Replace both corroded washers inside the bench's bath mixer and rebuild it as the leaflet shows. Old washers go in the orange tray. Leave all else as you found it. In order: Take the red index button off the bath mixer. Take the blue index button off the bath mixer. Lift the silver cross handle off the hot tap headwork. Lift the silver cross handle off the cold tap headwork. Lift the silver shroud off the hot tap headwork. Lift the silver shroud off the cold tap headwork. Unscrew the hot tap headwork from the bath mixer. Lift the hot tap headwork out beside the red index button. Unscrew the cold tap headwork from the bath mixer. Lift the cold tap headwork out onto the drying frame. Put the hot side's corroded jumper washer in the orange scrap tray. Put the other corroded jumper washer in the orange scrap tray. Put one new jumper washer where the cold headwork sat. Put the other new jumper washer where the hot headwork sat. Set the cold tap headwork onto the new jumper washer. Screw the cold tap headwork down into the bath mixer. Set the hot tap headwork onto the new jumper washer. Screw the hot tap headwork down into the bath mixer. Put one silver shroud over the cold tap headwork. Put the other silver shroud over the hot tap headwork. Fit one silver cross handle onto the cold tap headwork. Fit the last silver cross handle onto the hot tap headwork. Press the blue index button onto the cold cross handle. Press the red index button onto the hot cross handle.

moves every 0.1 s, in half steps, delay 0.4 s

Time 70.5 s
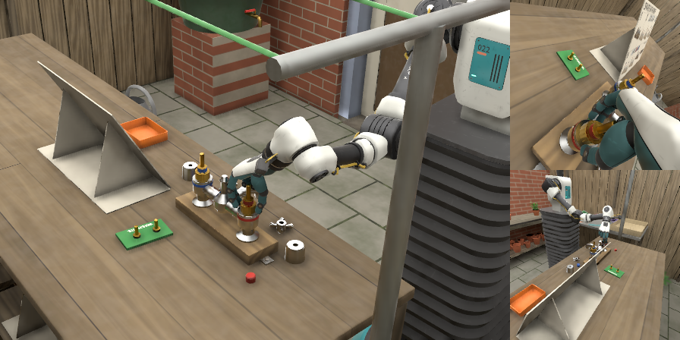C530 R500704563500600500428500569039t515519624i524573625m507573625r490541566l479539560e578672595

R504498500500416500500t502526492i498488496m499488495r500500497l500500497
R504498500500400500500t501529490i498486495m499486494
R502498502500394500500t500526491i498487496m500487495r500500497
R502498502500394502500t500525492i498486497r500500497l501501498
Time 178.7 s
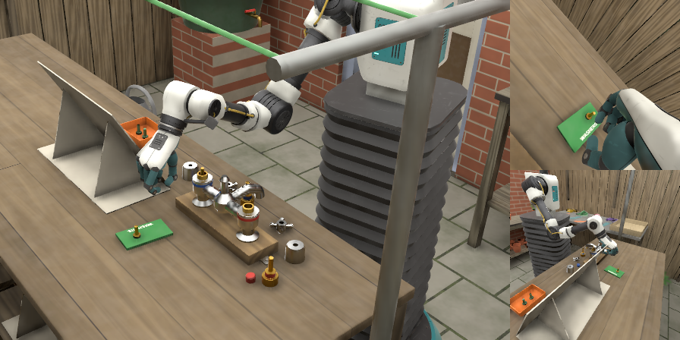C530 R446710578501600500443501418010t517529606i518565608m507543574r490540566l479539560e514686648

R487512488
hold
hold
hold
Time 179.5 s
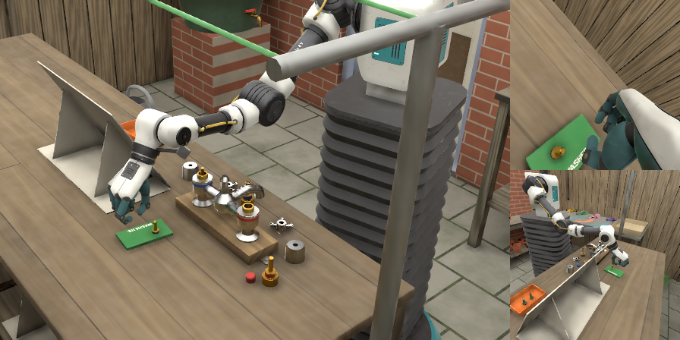C530 R434719569500600500443500418010t517529606i518565608m507543574r490540566l479539560e509677639

R544498521
R525498513
R511500505
hold
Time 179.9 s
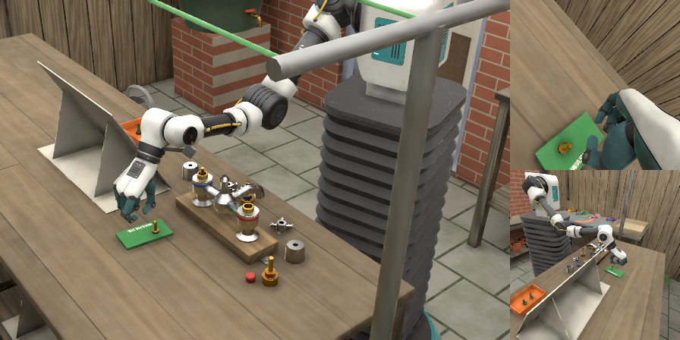C530 R440719571499600500443499418010t517529606i518565608m507543574r490540566l479539560e514684644

hold
R502516498
R502534500
R502544500
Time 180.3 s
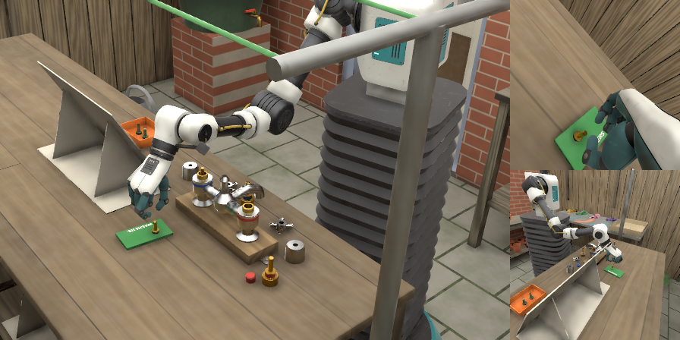C530 R445719574499600500443499418010t517529606i518565608m507543574r490540566l479539560e516687646

R502536500
R502520500500500500500
R502506500
hold
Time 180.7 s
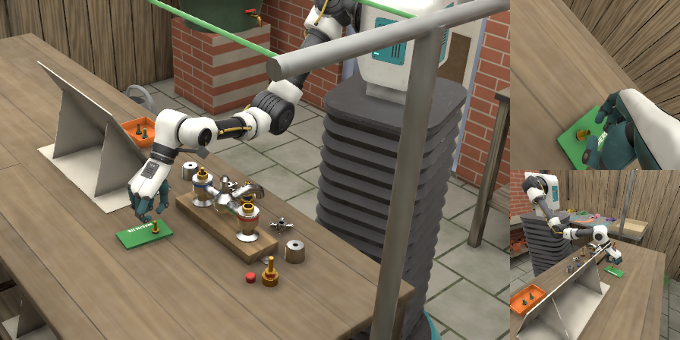C530 R445724574500600500443500418010t517529606i518565608m507543574r490540566l479539560e517687646

Rt500505500i500495500
hold
hold
Rt500502500i500495500
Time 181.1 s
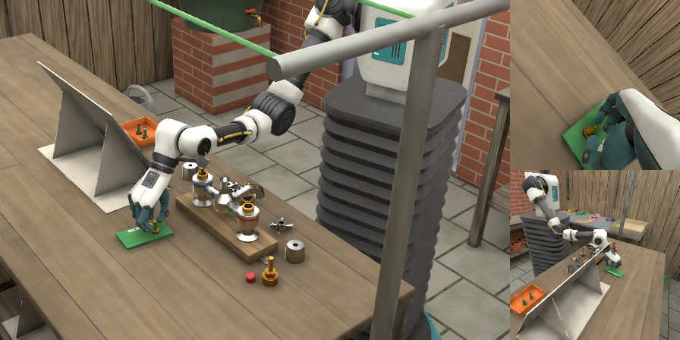C530 R445728574500600500443500418010t517529606i518565608m507543574r490540566l479539560e517687646

Rt500501500i501495500
Rt500502500i501495500
Rt500503500i501495500
Rt500499500i500499500
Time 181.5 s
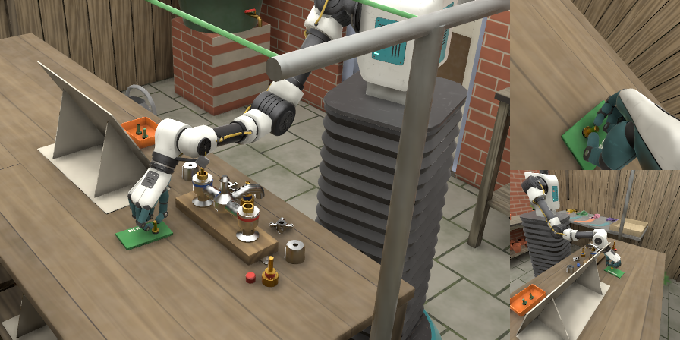C530 R444728574500600500443500418003t517534606i518560608m507543574r490540566l479539560e517687646

Rt500501498i500498498r500500499l500501499
Rt501503497i501496497m500500497r500500497l500500497
Rl501500497
Rt501504498i501496498m500500497r500500497l501500497
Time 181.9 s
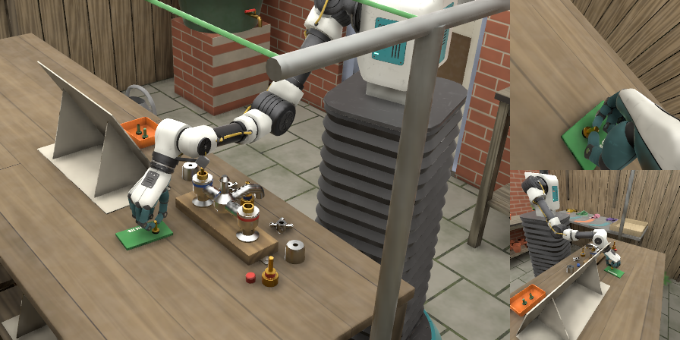C530 R444728574500600500443500418000t517535607i519555609m507543574r490540566l479539560e517687646

Rt500504499i500496498m500500497r500500497l501501497
Rm500500497
Rm500500497r500500497l500500498
R502496500m500500497r500500497l500500498
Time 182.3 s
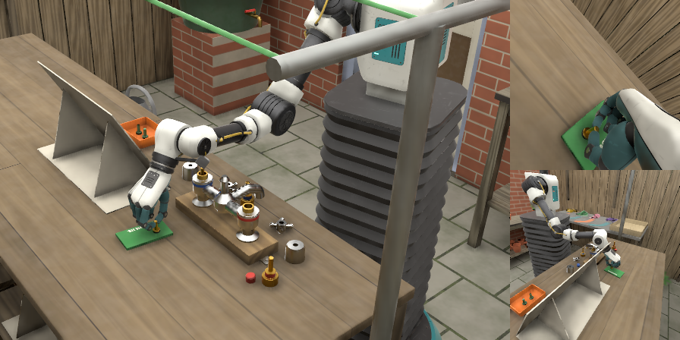C530 R445728574500600500443500418000t518535605i519555607m507543571r490540563l479539557e517687646

R502482500
R502462500m500500497r500501498l500501498
R502438500
R502420500
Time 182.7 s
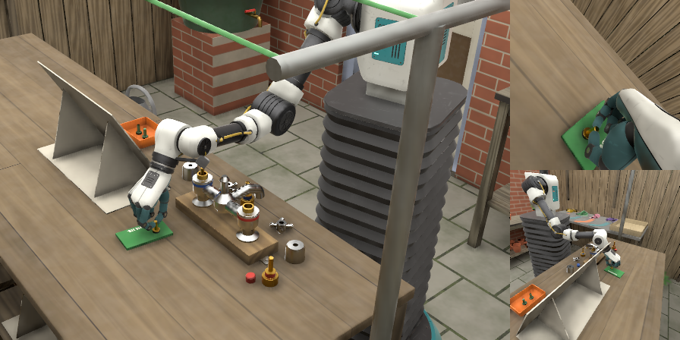C530 R445728574500600500443500418000t517535606i519555607m507543567r490540559l479540554e517687646

R502410500m500501498r499501499l500501499
R502406500
R502406500
R502410498m500501499r500501499
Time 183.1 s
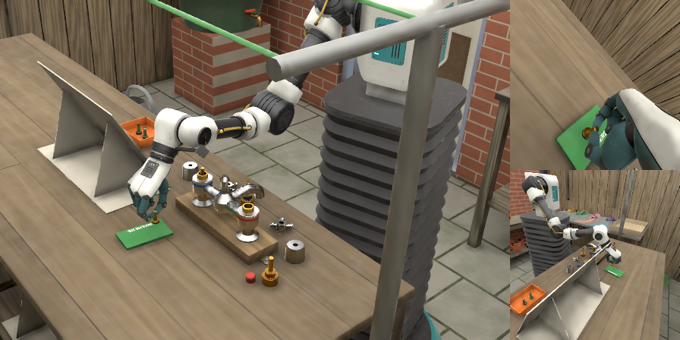C530 R445717574500600500443500418000t517535606i519555607m507543564r490541558l479540552e515686646

R504426498
R502442500
R502466500
hold
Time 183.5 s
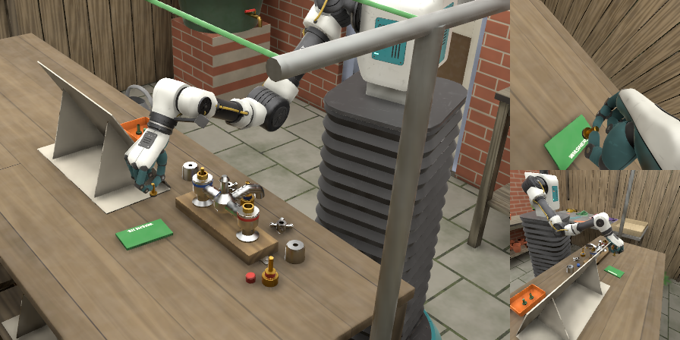C530 R445698574500600500443500418000t517535606i519555607m507545563r490542557l478541551e512681643

hold
hold
B500503499
B499511495
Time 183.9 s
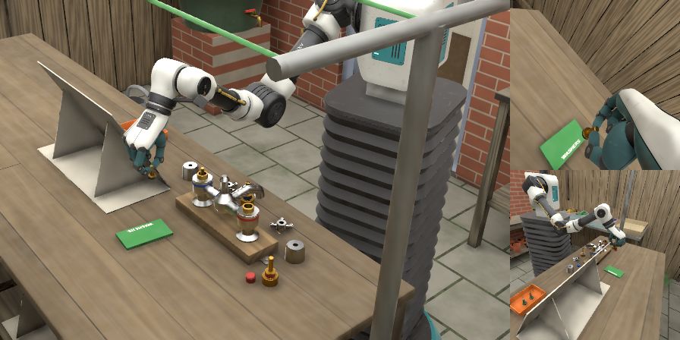C530 R445690574500600500443500418000t517535606i519555607m507545562r490542556l478541551e510679641

B498522490
B497534484
B496544479
R506496499 B496551476
B496557473
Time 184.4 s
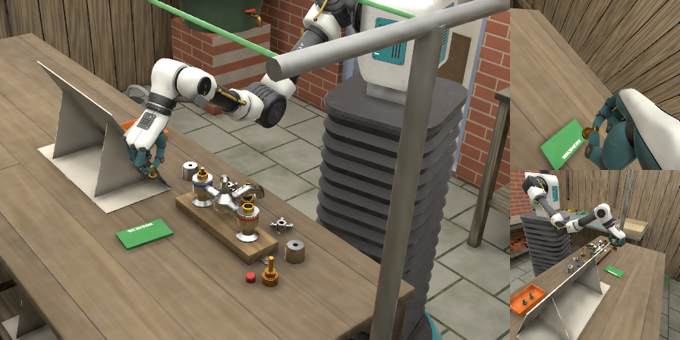C530 R445691574500600500443500418000t517535606i519555607m507545562r490542556l478541551e514679640

B495560472
B495559472
B496558472
B496553475
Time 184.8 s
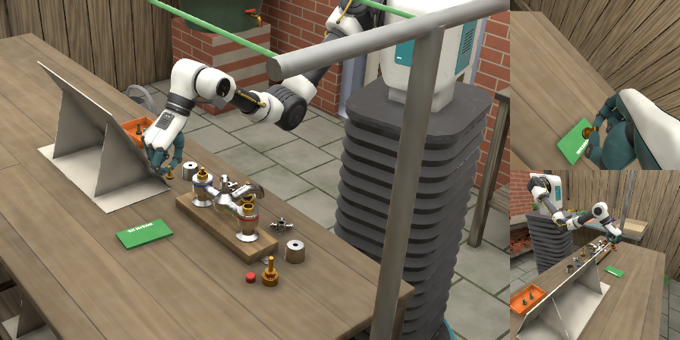C530 R460690574500600500437500423000t517535606i519555607m507545562r490542556l478541551e531679635

B496546478
B497536483
B498526488
B499514493
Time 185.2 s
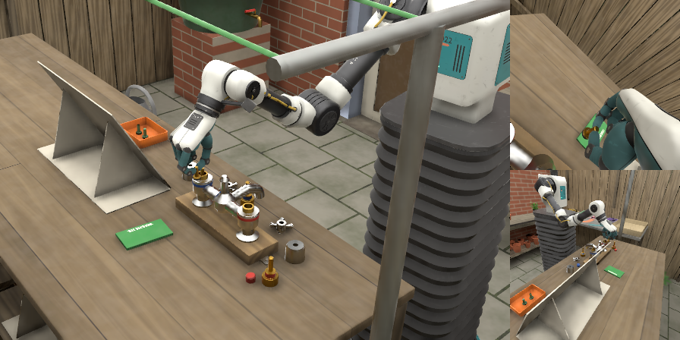C530 R473690573500600500431500427000t517535606i519555607m507545562r490542556l478541551e550679628

hold
hold
hold
hold
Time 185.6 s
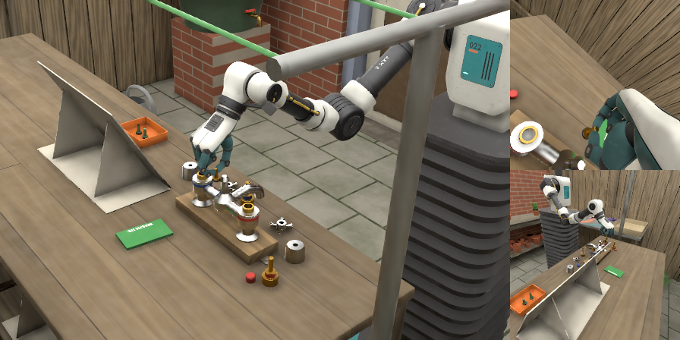C530 R482690571500600500428500431000t517535606i519555607m507545562r490542556l478541551e559679624

hold
hold
hold
R517498494
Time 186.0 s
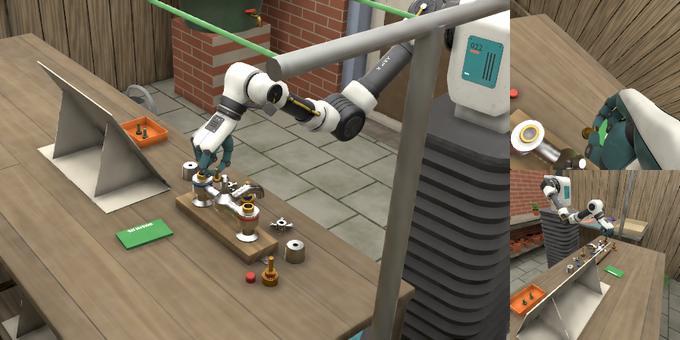C530 R481690572500600500428500431000t517535606i519555607m507545562r490542556l478541551e559679624

R534498484
R553496474
R564496471
R566502472
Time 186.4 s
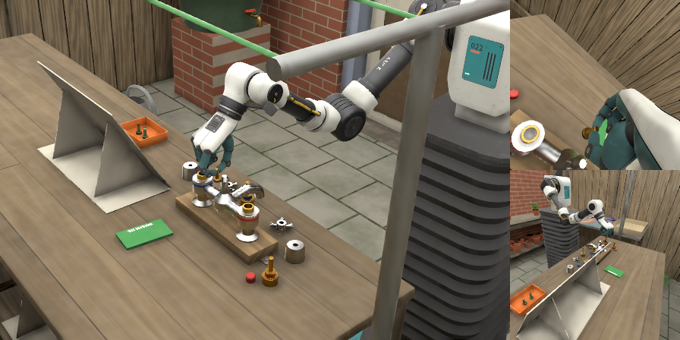C530 R482690571500600500428500431000t517535606i519555607m507545562r490542556l478541551e559679624

R560508473
R540516483
R519522492
R506518499
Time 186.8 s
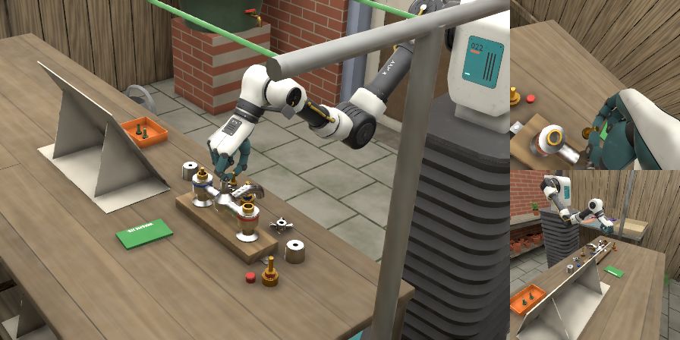C530 R494690566500600500428500431000t517535606i519555607m507545562r490542556l478541551e568684619

hold
hold
R502498498
R502502498
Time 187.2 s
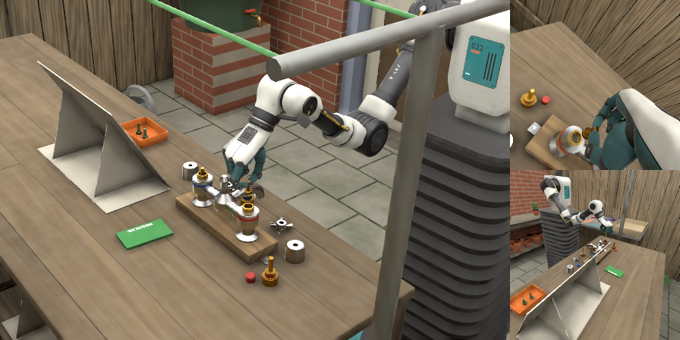C530 R499694563500600500428500431000t517535606i519555607m507545562r490542556l478541551e573686617

R502516500
R504532500
R504534500
R502526498
R502520500
R502516500
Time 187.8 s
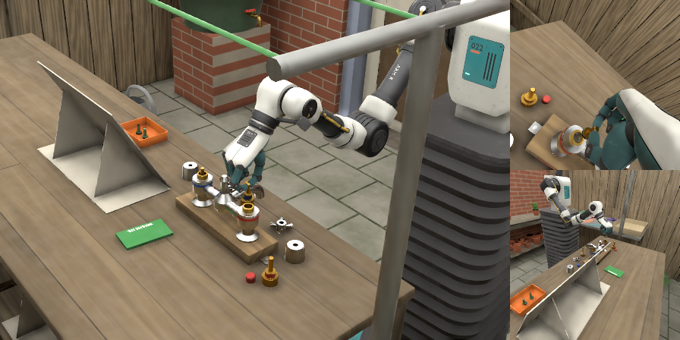C530 R499698563500600500428500431000t517535606i519555607m507545562r490542556l478541551e574688618

hold
hold
hold
hold
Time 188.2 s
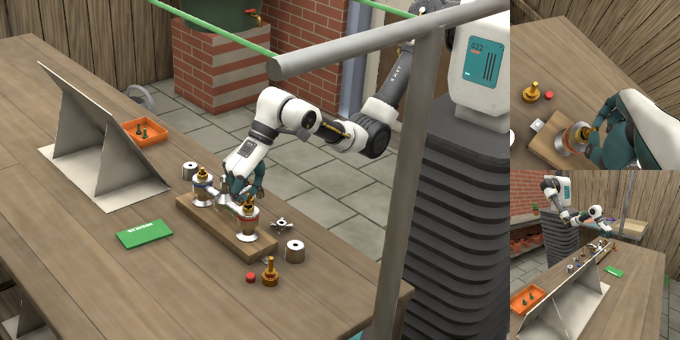C530 R499702563500600500428500431000t517535606i519555607m507545562r490542556l478541551e575689620

hold
R504498500
hold
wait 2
R502510498
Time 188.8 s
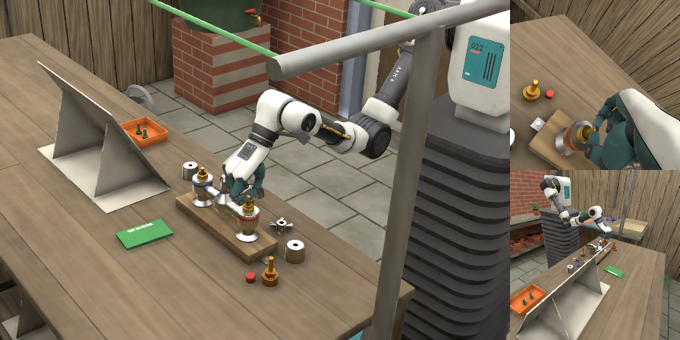C530 R499703564500600500428500431000t517535606i519555607m507545562r490542556l478541551e575689620

R502520498t501503499
R502516500t500501500i500499500
R502502500t500499500i500501500
Rt500496501i500503500
Rt500495501i499505500
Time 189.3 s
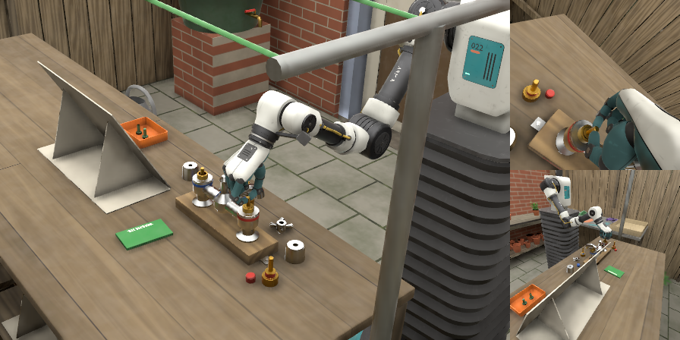C530 R499705563500600500428500431000t517535606i519555607m507545562r490542556l478541551e576690620

Rt500492501i499510500m500499505r500500503l500500503
Rt500497500i499507500m500498507r500499504l500499503
Rm500499508r500498507l501498506
R502496498m499500506
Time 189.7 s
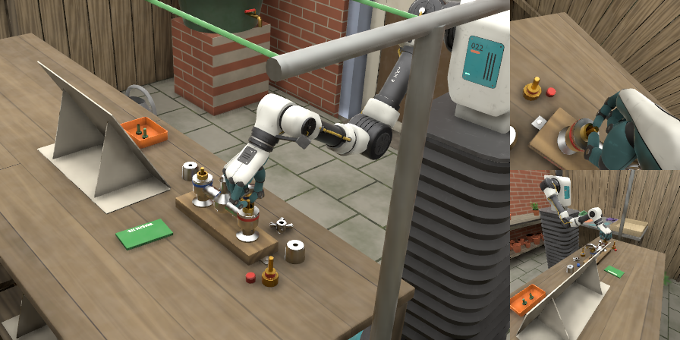C530 R499705564500600500428500431006t517531607i518559608m507545562r490542556l478541551e576690621

R502480500m499500505r500499505l500500503
R502466500r500500502l500500502
R502472500m500500502r500500502l500500502
hold
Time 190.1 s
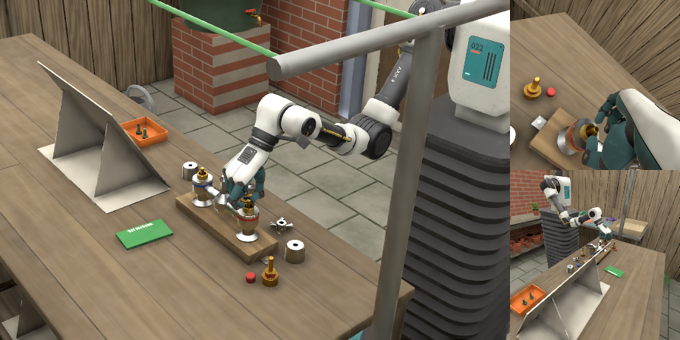C530 R499705564500600500428500431011t517528607i518565608m507544571r490540563l479539557e576690620

hold
R502498498
Rt500498504i499504506m500500505
Rt500487513i498516515m499504521
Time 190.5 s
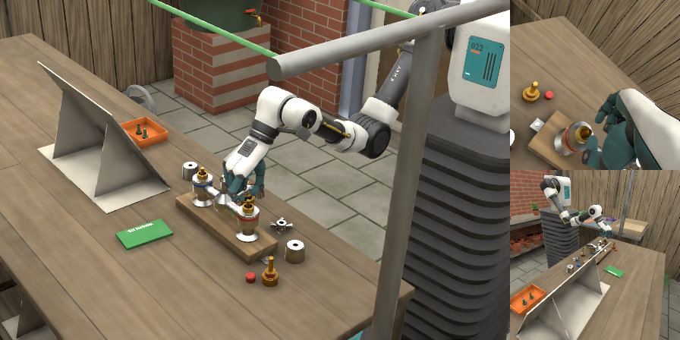C530 R499701564500600500428500431011t517529607i518565608m506543574r490540566l479539559e575689619

Rt501475518i502530517m498525543
Rt500466512i503534509m498549544
Rt500472504i506522502m500558529
Rt497484499i506510499m502538509
Rt497493499i504503500m502520501
hold
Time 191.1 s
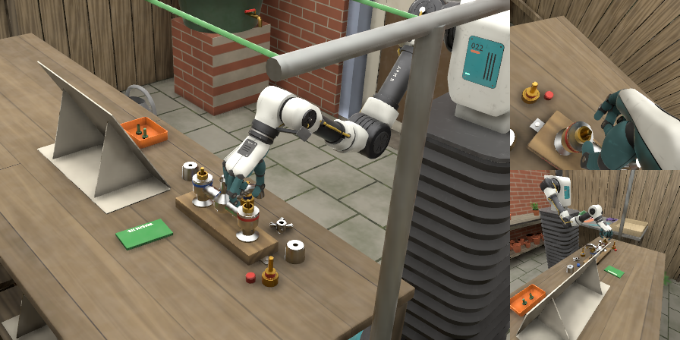C530 R499701563500600500428500431046t518511623i517589625m505554607r490540566l479539559e575689619

hold
Rt500499500
hold
hold
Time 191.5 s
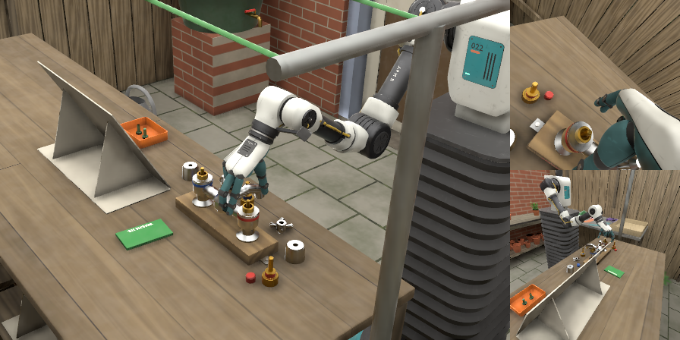C530 R499701563500600500428500431096t515489623i523605625m506604625r490540566l479539559e575689619

R507480511t500512501i500490500m500489499
R511462525t500513501i500489500m500488499
R518456550500502500500t500514501i500489500m500489500
R528462572500504500500i500490499m500487500
R532466586500504500500t500505499i500488500m500487501
